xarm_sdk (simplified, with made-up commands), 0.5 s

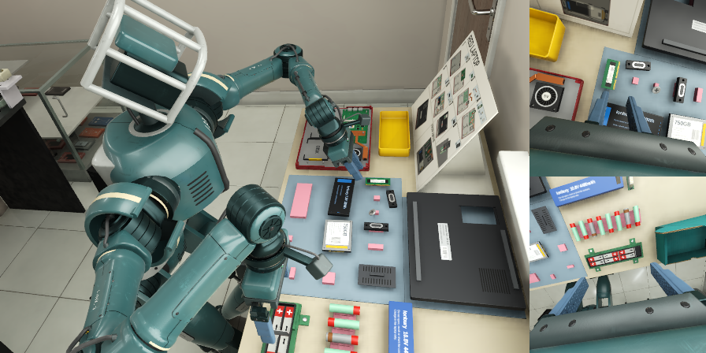R 351 -325 254, -1 0 -100, 0 -100 0, 110. L 449 209 69, 43 0 -90, 1 -100 0, 32. Base. Camera 507 -690 866, -26 71 -66, 97 21 -15
right.set_servo_cartesian([351.1, -324.7, 253.8, 180.0, 0.5, -0.1])
right.set_gripper_position(850)
left.set_servo_cartesian([449.1, 208.9, 68.9, 180.0, -25.7, 0.4])
left.set_gripper_position(246)
base.move(0.0, 0.0, 0.0)

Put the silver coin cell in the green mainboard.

right.set_servo_cartesian([351.3, -324.9, 253.5, 180.0, 0.5, -0.1])
left.set_servo_cartesian([464.1, 119.0, 54.3, 179.9, -33.8, 0.2])
base.move(-0.1, -0.1, 0.0)
